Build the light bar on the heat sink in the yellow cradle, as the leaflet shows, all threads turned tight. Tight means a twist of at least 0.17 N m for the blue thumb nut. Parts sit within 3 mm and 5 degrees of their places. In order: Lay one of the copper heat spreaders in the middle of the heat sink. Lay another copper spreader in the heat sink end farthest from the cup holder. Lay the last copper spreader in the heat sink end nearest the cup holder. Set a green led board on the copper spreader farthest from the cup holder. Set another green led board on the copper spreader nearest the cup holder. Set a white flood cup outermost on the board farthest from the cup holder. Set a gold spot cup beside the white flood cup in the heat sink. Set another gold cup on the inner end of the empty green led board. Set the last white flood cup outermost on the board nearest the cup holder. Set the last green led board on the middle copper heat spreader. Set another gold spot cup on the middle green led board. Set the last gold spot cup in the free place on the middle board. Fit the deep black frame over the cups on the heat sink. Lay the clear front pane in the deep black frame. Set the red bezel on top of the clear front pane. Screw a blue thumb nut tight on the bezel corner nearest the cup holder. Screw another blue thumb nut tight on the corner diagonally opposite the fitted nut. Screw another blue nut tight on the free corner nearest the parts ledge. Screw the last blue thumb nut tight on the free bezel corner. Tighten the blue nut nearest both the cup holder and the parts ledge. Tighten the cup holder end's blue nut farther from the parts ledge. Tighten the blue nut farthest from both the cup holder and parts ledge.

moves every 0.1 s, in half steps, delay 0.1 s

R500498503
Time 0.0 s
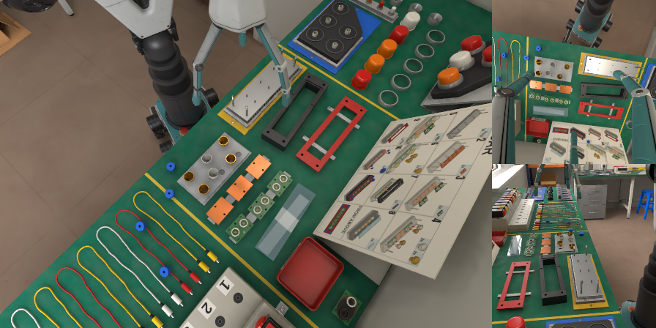C569 R497605334500600500588500548175t500404700i583548700m417548700e411510327

B498505501
B493517502
B488530504
B486537505
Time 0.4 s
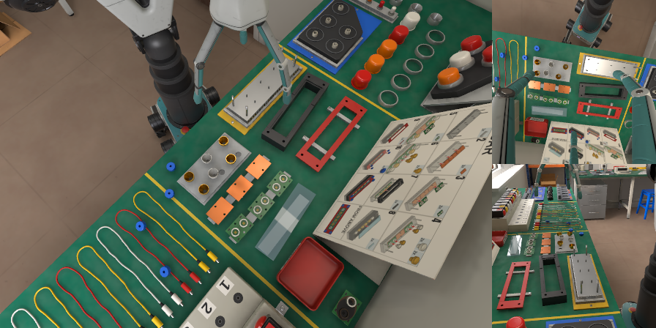C569 R502605341501600501587499549175t500404700i583548700m417548700e416510332

B488532504
B493517502
hold
hold
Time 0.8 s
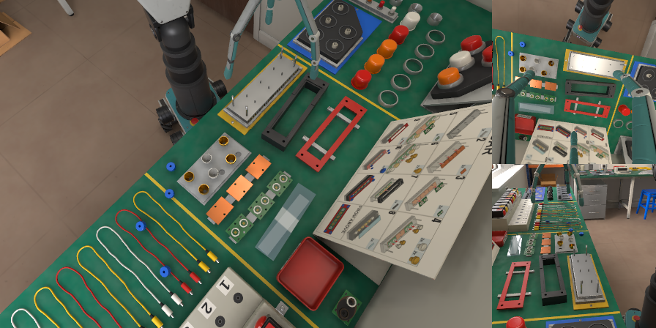C569 R511605349499600500587501549175t500404700i583548700m417548700e422510339

R480496489
hold
hold
hold
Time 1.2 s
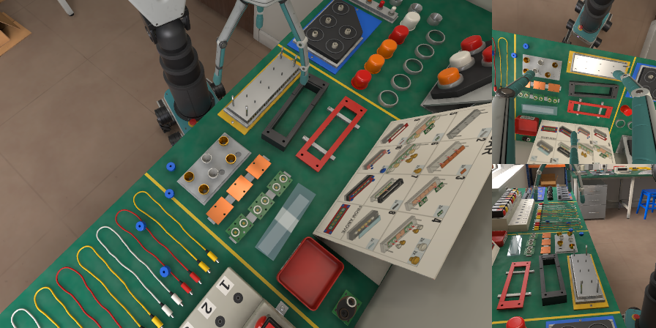C569 R507605346501600501587499549175t500404700i583548700m417548700e420510338

hold
hold
hold
hold
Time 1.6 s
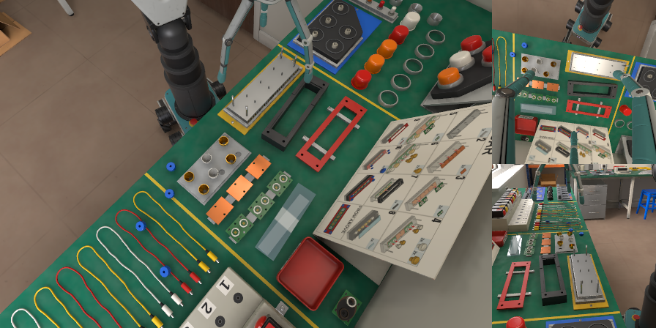C569 R508605347500600500587500549175t500404700i583548700m417548700e422510338

R498512493500482500500
R500528483500464500500t500503500i498499500m502499500
R500544472500446500500t500508500i493496500m507496500
R498552465500436500500t500512500i490494500m510494500
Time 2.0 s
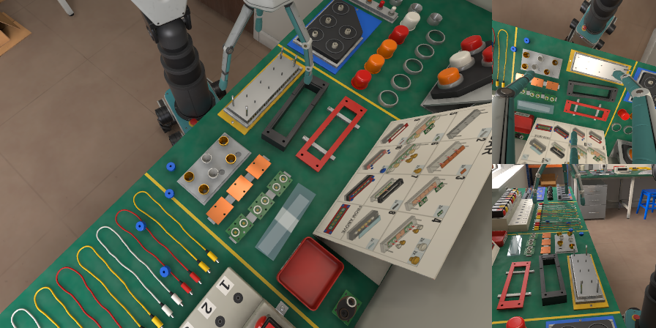C569 R508610344500600501575500566168t500410700i578545700m422545700e422514334

R497554463500432500500t500511500i490494500m510494500
R497556463500430500500t500511500i490495500m509495500
R497556463499430499500t500511500i490495500m510495500
R498558465497428500500t500511500i491495500m509495500
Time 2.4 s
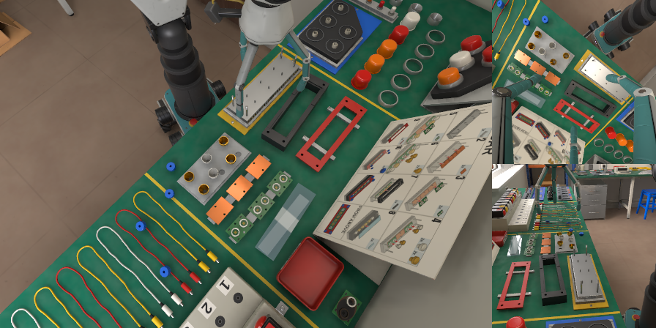C569 R507619338500600501547499588142t500423700i567539700m433539700e422522325

R498558465497428500500t500511500i491494500m509494500
R499556463499428501500t500511500i491494500m509494500
R498556462500430500500t500511500i490494500m510494500e499554460
R497556463500430500500t500511500i490495500m510495500e497552463
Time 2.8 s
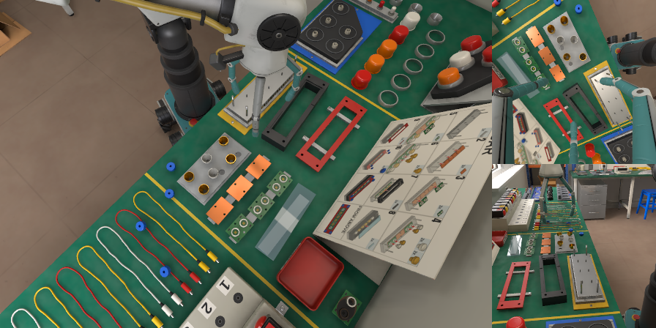C569 R507629331500600500506500600114t500437700i555532700m444532700e422531318

R497556463499432499500t500511500i490494500m510495500e495552465
R498556465499432499500t500511500i490494500m510494500e497554466
R498558465499434499500t500512500i490494500m510494500e495554468
R497560466500434500500t500501500i498499500m501499500e498554470
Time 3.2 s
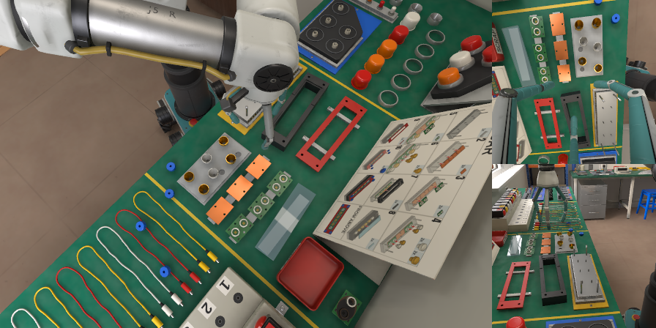C569 R506639324500600500467500594085t500452700i543525700m457525700e422540313

R497560469500434500500t500511498i486492498m514492498
R498562473499432501500t500503500i498499500m502499500
R498564476497438500500t500501500i498499500
R500564480499448499500t500498501i503502501m497502501
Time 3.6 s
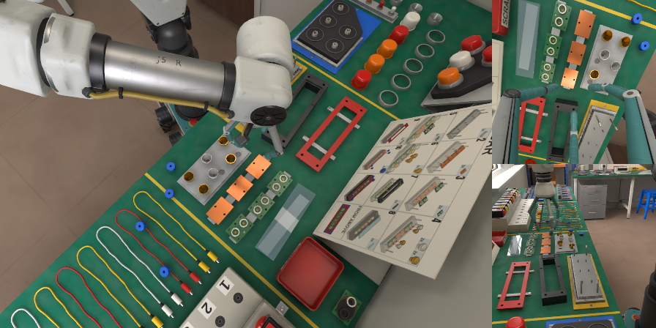C569 R506651318500600500431500572075t500456699i538522700m462522700e422549308

R498564484499468499500
R498564487500484500500
R500562492
R501554496
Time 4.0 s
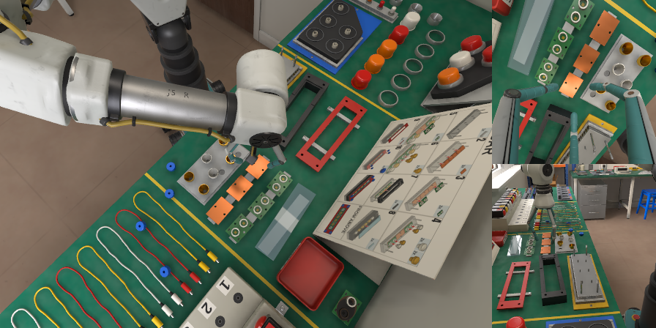C569 R506662316500600500424500565074t500457700i538522700m462522700e423556306

R501538501
R500520503
hold
R500500503
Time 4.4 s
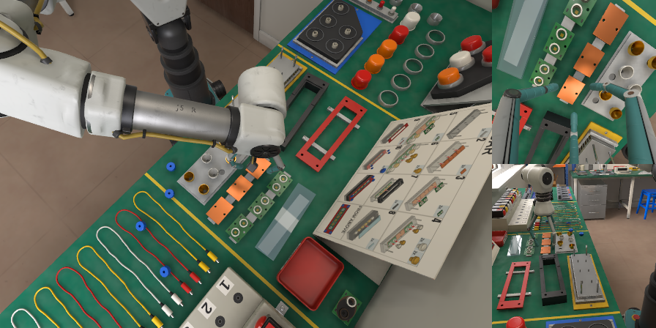C569 R506666316500600500424500565074t500457700i538522700m462522700e424559305

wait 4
R503496506
hold
R503496506
hold
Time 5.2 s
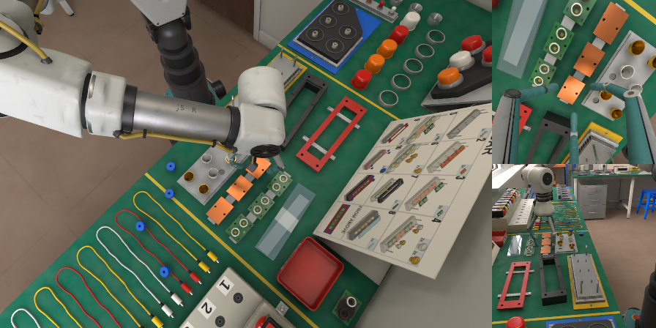C569 R506666316500600500424500565074t500457700i538522700m462522700e424559305

hold
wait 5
R499510501
R497522500
R499532499
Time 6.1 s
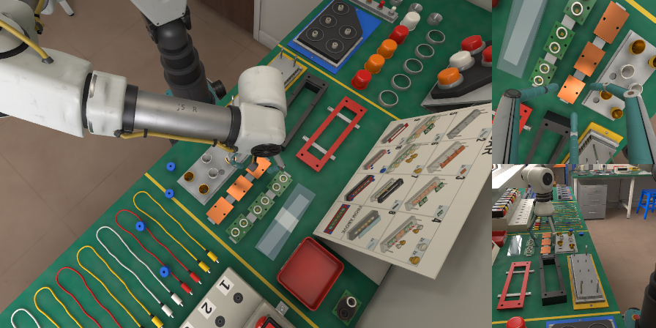C569 R506667316500600500424500565074t500457700i538522700m462522700e424559305

R500532500t500503500i497499500m503498500
R501526501t500509500i493496500m507496500
R500518503t500512500i490494500m511494500e506506500
Rt500512500i489494500m511494500e504500501
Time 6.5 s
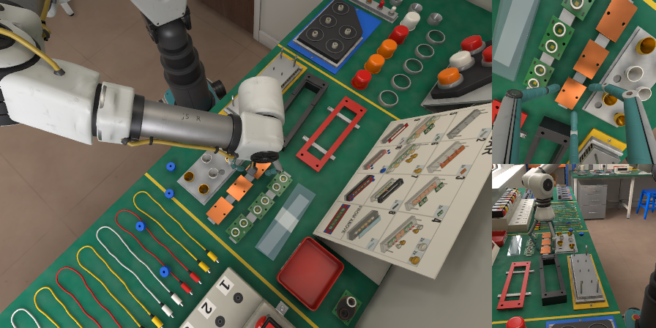C569 R506672316500600500424500565058t500465700i530518700m469519700e425562305

Rt500501500i499499500m501499500
Rt500505498i497496498m503496498
Rt500507498i497494498m503494498
Rt500509498i495494498m505493498
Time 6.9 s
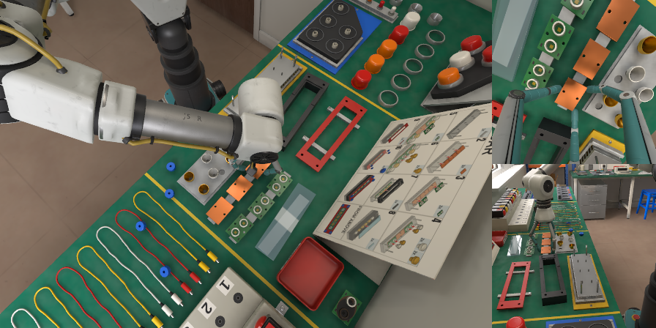C569 R506673316500600500424500565055t500465699i528518699m472518699e426561305

Rt500508499i497494499
Rm503494499
hold
R501488501
R500470503
R502442510i498494500m502493500
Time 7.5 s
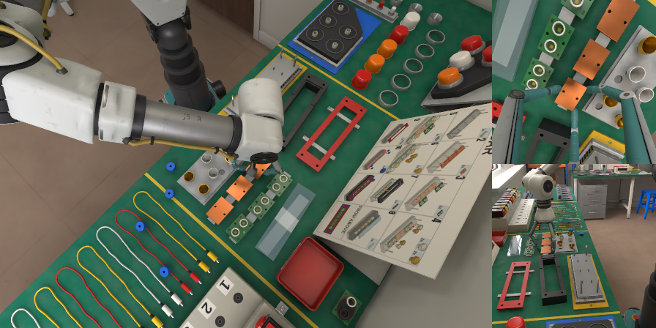C569 R506672316500600500424500565055t500465699i528517699m472518699e426561305

R502414521
R505402547
R507406576
R510424604
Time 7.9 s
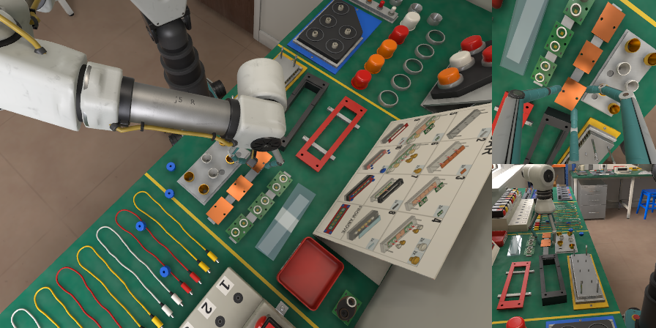C569 R506659320500600500424500565055t500464700i528517700m471517700e424553307

R513450624
R514472633e547464532
R514486638
R514494641
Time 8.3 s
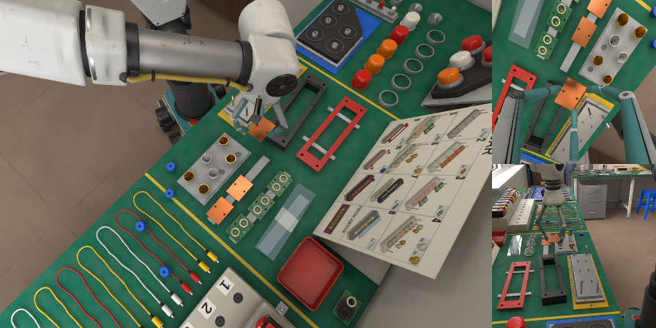C569 R508651340500600500424500565055t500464700i528517700m471517700e431545313

R514496641
R514500641
R514502638
R513518627
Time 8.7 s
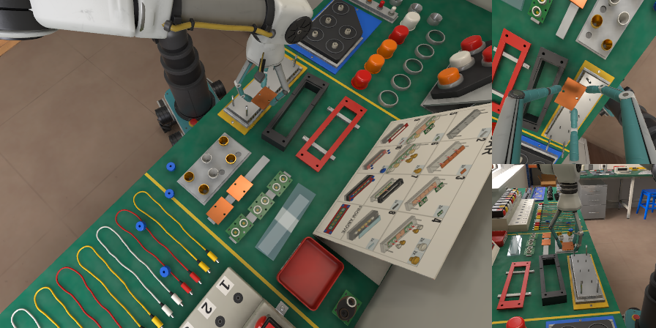C569 R510651363500600500424500565055t500464700i528517700m471517700e444542321

R509542606
R507560573e561516534
R503562540e543522519
R502548516e524520507
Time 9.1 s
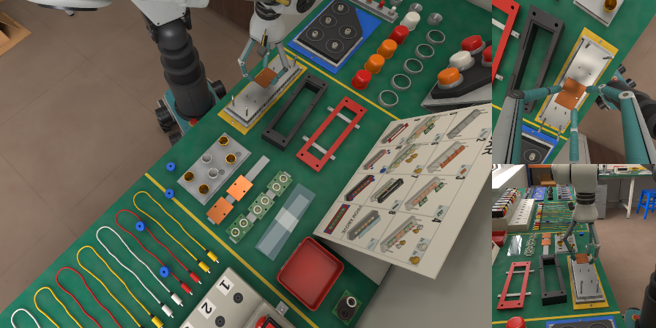C569 R512658380500600500424500565055t500464700i528517700m471517700e455543328

R500530506e511520497
hold
R500504503
hold
